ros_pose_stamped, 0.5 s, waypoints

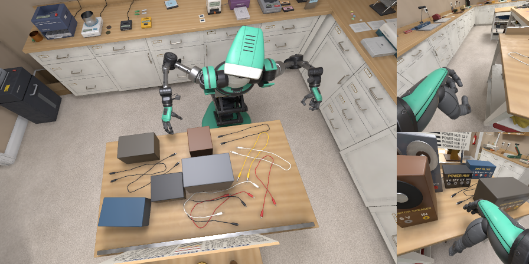R 407 -457 106, 28 39 -88, 82 -57 1, 96, tips 15 -12 123, 21 106 124, 4 106 125, -13 107 122, -28 104 102. L 399 396 97, 27 -40 -88, -82 -57 0, 14, tips 18 -26 107, 17 -67 108, 7 -43 74, -10 -41 66, -22 -39 59. Base. Camera 949 -328 1110, -43 1 -90, 12 99 -5
right_pose: {position: {x: 0.4072, y: -0.4569, z: 0.1062}, orientation: {x: -0.859, y: -0.448, z: -0.223, w: 0.109}}
right_gripper: {position: 0.0960}
right_thumb: {thumb_x: 0.0149, thumb_y: -0.0120, thumb_z: 0.1231}
right_index: {index_x: 0.0211, index_y: 0.1057, index_z: 0.1242}
right_middle: {middle_x: 0.0040, middle_y: 0.1063, middle_z: 0.1253}
right_ring: {ring_x: -0.0125, ring_y: 0.1067, ring_z: 0.1216}
right_little: {little_x: -0.0281, little_y: 0.1044, little_z: 0.1022}
left_pose: {position: {x: 0.3995, y: 0.3955, z: 0.0969}, orientation: {x: 0.859, y: -0.449, z: 0.219, w: 0.116}}
left_gripper: {position: 0.0141}
left_thumb: {thumb_x: 0.0177, thumb_y: -0.0261, thumb_z: 0.1066}
left_index: {index_x: 0.0175, index_y: -0.0670, index_z: 0.1080}
left_middle: {middle_x: 0.0065, middle_y: -0.0435, middle_z: 0.0743}
left_ring: {ring_x: -0.0098, ring_y: -0.0405, ring_z: 0.0655}
left_little: {little_x: -0.0217, little_y: -0.0391, little_z: 0.0591}
base: {forward: 0.0000, left: 0.0000, turn_left: 0.000}

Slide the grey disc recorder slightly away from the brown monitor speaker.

right_pose: {position: {x: 0.4073, y: -0.4572, z: 0.1060}, orientation: {x: -0.859, y: -0.448, z: -0.223, w: 0.109}}
left_pose: {position: {x: 0.3994, y: 0.3951, z: 0.0971}, orientation: {x: 0.859, y: -0.449, z: 0.219, w: 0.116}}
left_gripper: {position: 0.0139}
left_thumb: {thumb_x: 0.0176, thumb_y: -0.0260, thumb_z: 0.1067}
left_index: {index_x: 0.0175, index_y: -0.0673, index_z: 0.1083}
left_middle: {middle_x: 0.0065, middle_y: -0.0427, middle_z: 0.0739}
left_ring: {ring_x: -0.0098, ring_y: -0.0406, ring_z: 0.0654}
left_little: {little_x: -0.0216, little_y: -0.0391, little_z: 0.0591}
base: {forward: 0.0000, left: -0.0228, turn_left: 0.000}
